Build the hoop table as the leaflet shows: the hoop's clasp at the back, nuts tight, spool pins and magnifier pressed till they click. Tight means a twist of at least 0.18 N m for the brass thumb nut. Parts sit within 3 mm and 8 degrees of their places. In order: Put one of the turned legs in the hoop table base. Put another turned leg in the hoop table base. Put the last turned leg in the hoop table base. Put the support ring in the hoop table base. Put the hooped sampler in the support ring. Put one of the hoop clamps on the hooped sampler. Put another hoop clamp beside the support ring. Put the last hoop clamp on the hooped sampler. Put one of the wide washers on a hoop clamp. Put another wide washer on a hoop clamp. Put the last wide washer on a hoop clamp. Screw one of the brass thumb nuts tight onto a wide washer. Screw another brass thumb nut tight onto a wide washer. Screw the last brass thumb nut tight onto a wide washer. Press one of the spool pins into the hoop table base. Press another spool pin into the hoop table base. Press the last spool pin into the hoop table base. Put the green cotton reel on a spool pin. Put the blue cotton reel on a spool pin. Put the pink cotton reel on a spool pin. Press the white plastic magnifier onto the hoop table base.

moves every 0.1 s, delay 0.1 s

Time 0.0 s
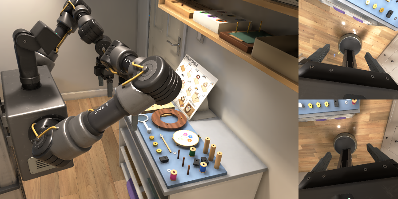C530 R490650463500600500547500412110e513576404 L460652527500600500547500412110e422572577

hold
R500498500 L500498500
R500494500e500494500 L500494500e500494500
R500487500e500487500 L500487500e500487500
R499481500e500481500 L499481500e500481500
R499476500e499478500 L499476500e499478500
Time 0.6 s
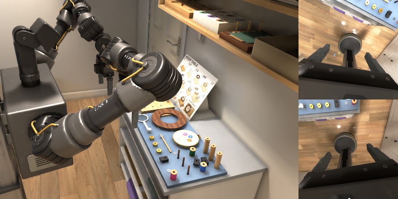C530 R491646463500600500547500412110e513573404 L460648527500600500547500412110e422569577

R500473500e498476499 L500473500e498476499
R500476500e499477500 L500476500e499477499
R500478500e500478500 L500478500e500478500
R500478500e500478500 L500478500e500478500
R500478500e500478500 L500478500e500478500
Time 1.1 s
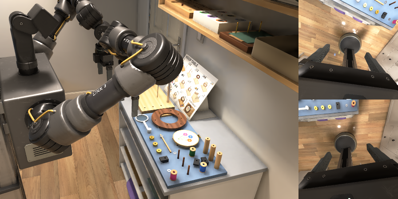C530 R490633463500600500547500412110e513561404 L460635527500600500547500412110e421557576

R500478500e500478500 L500478500e500478500
R499478500e500478500 L500478500e500478500
R499479500e500479500 L500479500e500479500
R500480500e500480500 L500479500e500479500
R500480500e500480500 L500480500e501479500
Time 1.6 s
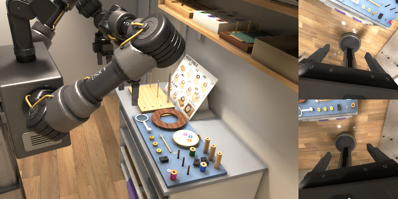C530 R490621463500600500547500412110e513550404 L460624527500600500547500412110e421546576

R500480500e500479500 L500480500e501479500
R500479500e500479500 L500479500e501479500
R500479500e500479500 L500479500e500479500
R500480500e501480500 L499480499e501480500
R500484500e503482501 L499485500e503482501
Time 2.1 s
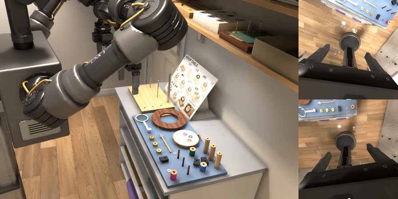C530 R490610463500600500547500412110e513539404 L460613527500600500547500412110e421535576

R500491500e503488501 L500491500e503488501
R500497500
hold
hold
hold
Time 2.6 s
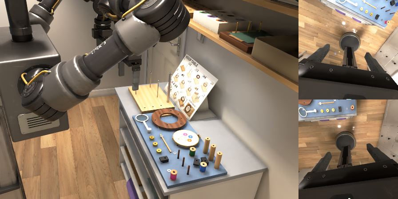C530 R490607463500600500547500412110e513534404 L460610527500600500547500412110e422530577

hold
hold
hold
R501501500500502501500
R501502500501504502500
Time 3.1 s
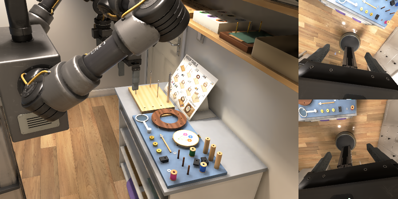C530 R490607463500600500547500412110e513533404 L460610527500600500547500412110e422530577

R501503501502507503500
R501505501502510504500
R502507501502513505500
R503508501502515506500
R503509501502517507500
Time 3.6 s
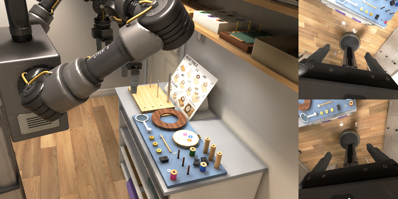C530 R491610463493600504530505405110e516538402 L460610527500600500547500412110e422530577

R503511501502520508500
R504513501501523509500
R505514501501526511500e514528487
R505515501500528512500e515532484
R506517500499530513500
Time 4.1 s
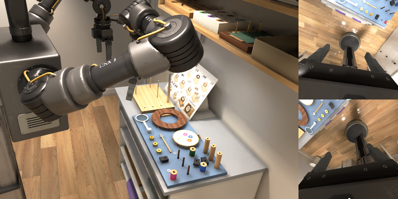C530 R493616464479597511488509401110e523548396 L460609527500600500547500412110e422530577

R506519499498533514500
R507520497497535516500
R507522496496537517500
R508524495494539518500
R509525493492540520500
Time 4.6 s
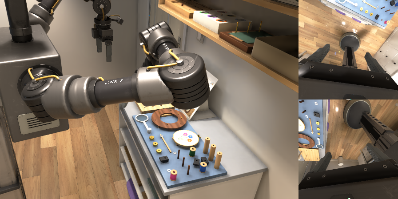C530 R497627463463590524432491428110e528566385 L460609527500600500547500412110e422530577

R510527491490542521500e499539471
R510529488488544522500e496540468
R509531486487545523500e491538467
R509533483485545524500e488533467
R509534480483546525500e485530467
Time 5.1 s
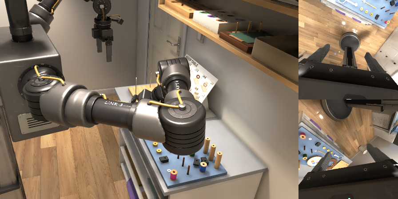C530 R502643457454580538413450500110e527586370 L460610527500600500547500412110e422530577

R508535476482547526500e482529464
R507537472481547527500e478526464
R506537469480546527500e475522466
R505537465479547527500
R503537460478547526500
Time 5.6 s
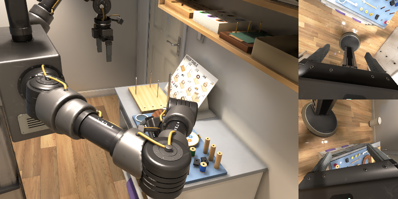C530 R507662443455574550478436574110e517600352 L460609526500600500547500412110e422530577

R502534456477547525500
R501530453477547523500
R501525450478547520500
R500520448479546518500
R498516447480545516500
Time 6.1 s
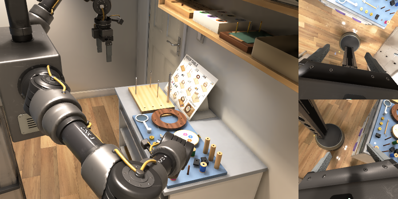C530 R508678419469579552567479571110e501601334 L460610526500600500547500412110e422530577

R496514446480545515500
R495510447482545513500
R493507448483545512500
R491505450485543511500
R490503451486542509500
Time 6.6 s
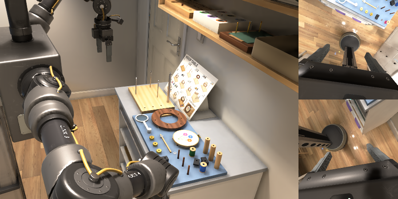C530 R506684391488590542599514499110e482592321 L460609526500600500547500412110e422530577

R489501452487541508500
R487499455489539507500
R487497458490538505500
R486495460490536504500
R486494462491534503500
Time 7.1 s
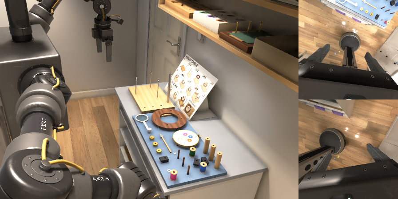C530 R501683367501597525570517431110e465581316 L460609526500600500547500412110e422530577

R487493465492532502500
R487493469493530501500
R487493472494527501500
R488493475495524500500
R489493477495521499500e485484503
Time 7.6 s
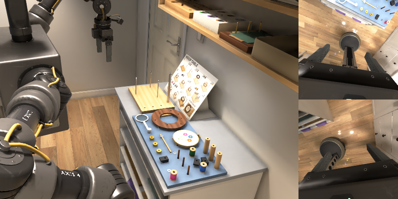C530 R494680350508599510523507403110e452571315 L460609526500600500547500412110e422530577

R490493481496518499500
R492494484497516499500
R493495487497513499500
R494496490498510500500
R496497493499507500500
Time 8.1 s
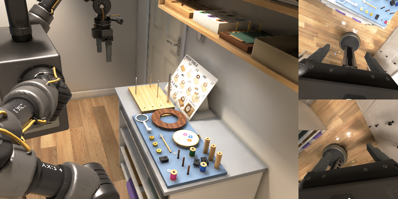C530 R490677341512599500494501400110e445565316 L460609527500600500547500412110e422530577

R498498496499504500500
hold
hold
L501500510500496500500e492497503
L501500521500491500500e484495507
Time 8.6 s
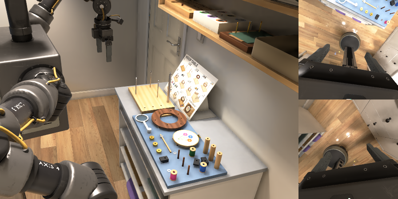C530 R489676339512599499488500401110e444564316 L460610527500600500547500412110e422530577

L501500530500486500500e481499512
L502500534500484500500e480499512
L502500536500483500500e479498510
L502500534500484500500e482500511
L502500529500487500500e487503510
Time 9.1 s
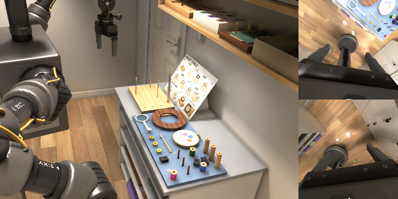C530 R489676340512599499489500401110e444564316 L460610543500600500569500427110e412528582

L502500525501489500500e488500506
L501500519501491500500e490496501
L500500513501494500500e492495499
L500499506
L500500502500499499500
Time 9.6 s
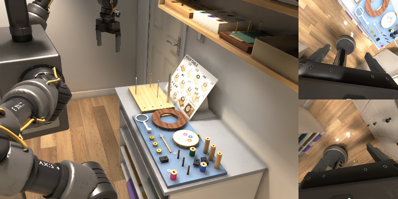C530 R489676340512599499489500401110e444564316 L461610554500600500580500440110e407528584

L500500500
L500500500500500500500
hold
B500500502
B500500508
B500500518
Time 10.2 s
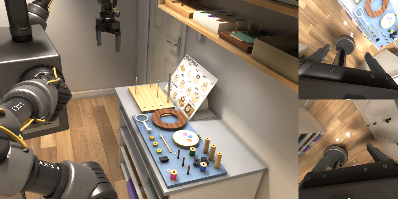C530 R489676340512599499489500401110e444564316 L461610554500600500580500440110e406528584

B500500527
B500500536
L499500502 B500500544
R501500501 B500500552
B500500558
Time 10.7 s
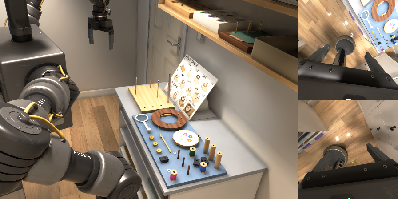C530 R502676351512599500500500400110e459564323 L449610561500600500586500449110e391528585

B500500564
R500499501 L499500500 B500500571
B500500575
B500500578
B500500581
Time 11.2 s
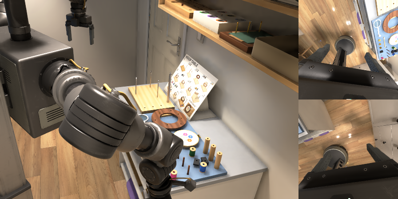C530 R524676381511599503525500403110e490564343 L421610571500600500596500472110e359528580

B500500582
B500500581
B500500580
B500500580
B500500576
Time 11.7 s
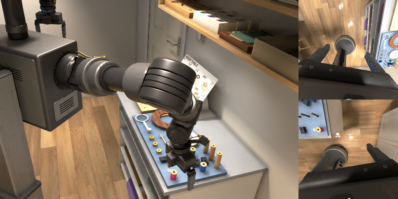C530 R541676424510599506553500415110e520564377 L385610574500600500600500502110e323528564

B500500572
B500500567
B500500562
R500500499 B500500554
B500500546
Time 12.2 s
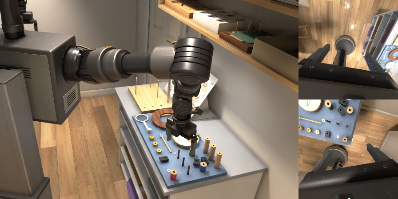C530 R544676464508599509573500432110e536564413 L354610567500600500596500529110e297528541

L501500500 B500500538
B500500530
R500500499 B500500521
B500500512
R501500498 L501500500 B502500505
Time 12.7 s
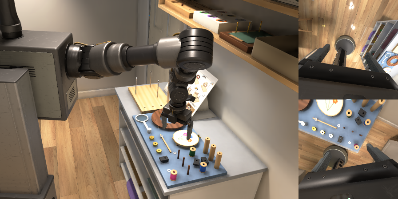C530 R541676484507599510582500442110e540564433 L340610561500600500591500541110e286528528

B509500505
B520500510
B533500517
B543501522
R498500506 B552501527
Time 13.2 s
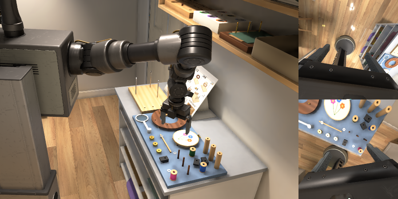C530 R541676496506599511584500445110e541564446 L336609565500600501590500545110e284528532

R498500505 B558502529
L498500500 B563502532
B565502532
L499500500 B563502531
B560502530
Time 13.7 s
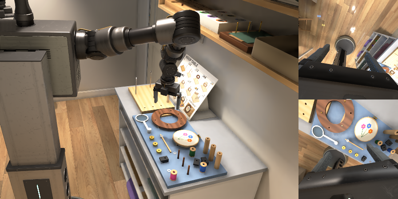C530 R533676545505599511589500455110e539564495 L322610591500600500584500554110e274528551

B556501528
B548501523
B537501520
B526501514
R501499495 L501498496 B515500506
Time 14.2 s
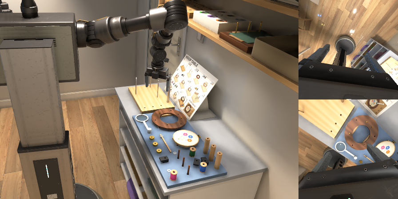C530 R522676587504599511593500464110e534564537 L307610612500600500578500563110e264528566

L502498496 B505500498
B502500490
B505500479
R501501500 B510500467
R500501502 B513500457
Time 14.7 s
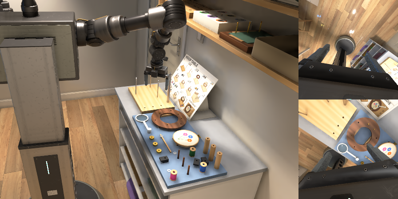C530 R522676587504599511593500463110e533564538 L308609617500600500579500561110e264528573

L500502505 B515499447
R500500500 B518499439
B520499433
R501500498 B521499428
L501500500 B522498423
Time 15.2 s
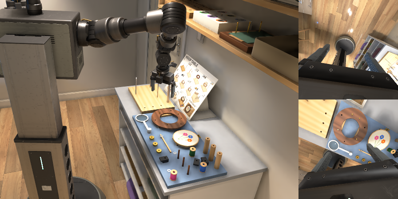C530 R531676567507599510583500445110e530564516 L327610640500600500590500544110e275528606

L501500501 B523498422
R500500500500501500500 B523498422
B523498423
B521498427
B520499431
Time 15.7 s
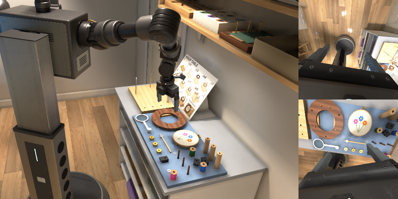C530 R535676535509599507563500422110e520564486 L362610665500600500599500515110e302528647

R500500500 B519499436
B517499444
B514499452
L498500500 B511499463
R500500500 B508499474
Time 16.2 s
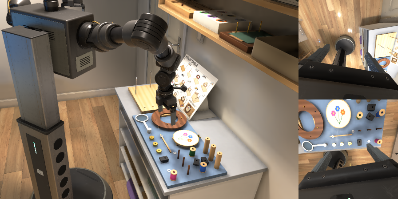C530 R532676511511599505543500410110e506564467 L393610676500600500600500493110e330528672

B504500485
R499499501500499500500
L498500500
hold
hold
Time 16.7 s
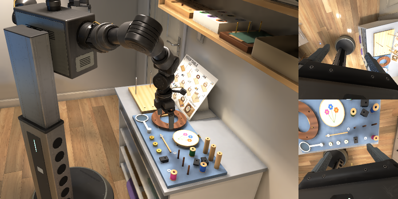C530 R531676505511599505539500408110e502564463 L400610677500600500599500487110e337528677

hold
hold
hold
hold
hold
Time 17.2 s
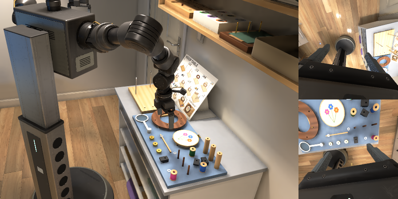C530 R531676505511599505539500408110e503564463 L400610677500600500599500487110e337528677

hold
hold
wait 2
R512505501500494501460
R526511503499487501460
R538516505499481502460
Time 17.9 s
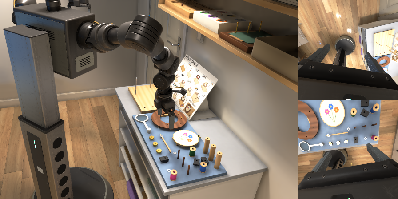C530 R532677506510599505542500409110e504564463 L399610677500600500599500487110e337528677

R544518505498477502460
R547519505498476502460
R547519505498476502467
R546519505498476502500
R546519505497476501500
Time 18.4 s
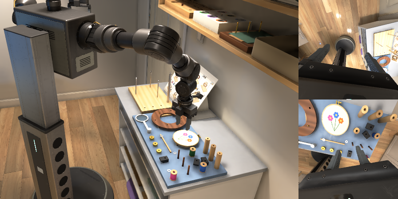C530 R554686509504600505574501433040e520574472 L400610677500600500599500487110e337528677

R546519505497477500500
R544518504497478501500
R538516503498480501500
R532513503498483500500
R523509502498488499500
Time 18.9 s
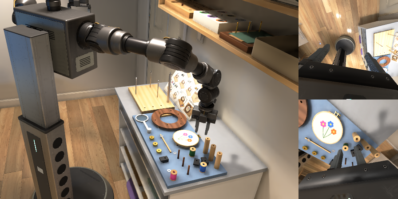C530 R577696512499600502595501468035e534589486 L400610677500600500599500487110e337528677

R516506502498492499500
R509502501499496499500
hold
hold
R500500499
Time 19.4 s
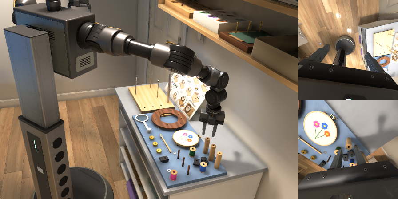C530 R585699513500600501598500481035e537596492 L400610677500600500599500487110e337528677

hold
R500500500
hold
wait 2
R501509501500499500500
R502519501
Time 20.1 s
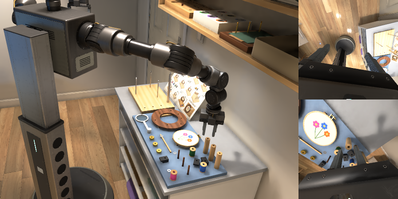C530 R585699513500600500598500481035e537596492 L400610677500600500599500487110e337528677

R501524501
R501523500499500500500
R500519500
R500513500
R499506499
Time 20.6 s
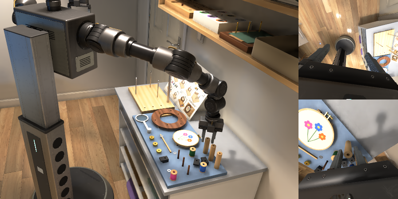C530 R586710513500600500598500482035e539602496 L400610677500600500599500487110e337528677

R499502500
hold
R500500500
hold
R500500500500500500465
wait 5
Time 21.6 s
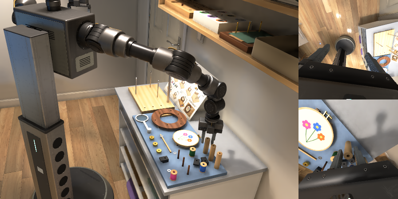C530 R585711513500600500598500482035e539603497 L400610677500600500599500487110e337528677

hold
hold
hold
hold
R500484500
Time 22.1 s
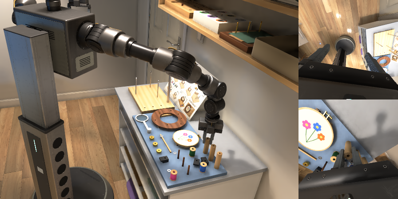C530 R585711513500600500598500482022e539603497 L400610677500600500599500487110e337528677

R498470503
R491465515
R481471530500499500500
R475480541500498500500
R473487546
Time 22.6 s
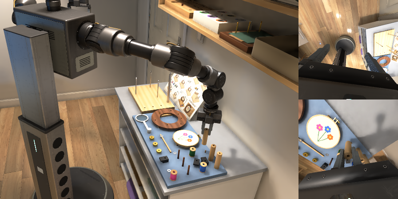C530 R582699519501600500598499482022e537596492 L400610677500600500599500487110e337528677

R473491548500499501500
R472491549500498501500
R471491549
R471490549
R472490547500499500500
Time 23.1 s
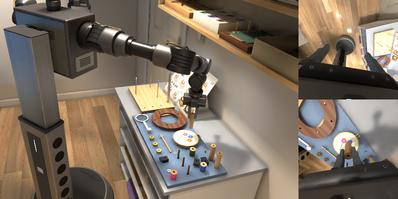C530 R567693544500600500599500485022e539598496 L400610677500600500599500487110e337528677

R472490548500498500500e511513526
R471491549500498501500e512513532
R472490549500498501500e513509538
R471491548e513504542
R472490548500499500500e512498544
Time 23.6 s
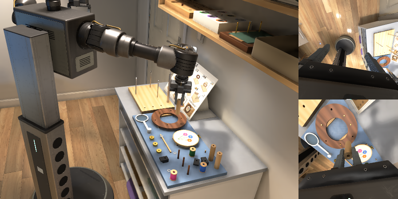C530 R551688569500600500599500487022e545605511 L400610677500600500599500487110e337528677

R471490548500498500500e511492549
R471490548e509488552
R472490548e506485554
R473490549500498501500e502484556
R474491550e499478557 Le500499501
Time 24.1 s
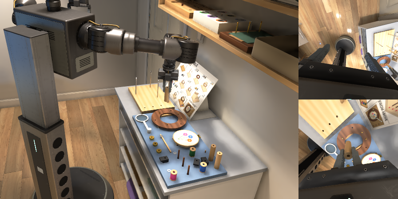C530 R536683593500600500599500489022e549601538 L400610677500600500599500487110e337528677

R475492551501498500500e494475558 Le500502499
R478492552e489472559
R481491552500499500500e484472559
R484493554500499500500e482479555
R486494555501498500500e477483554
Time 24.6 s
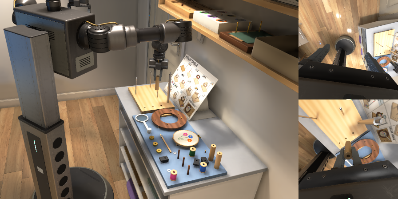C530 R523679620500600500600500492022e545588569 L400610677500600500599500487110e337528677

R489496555e476488549
R492496555500498500500
R494496556
R496497557501499500500
R497498556501499500500
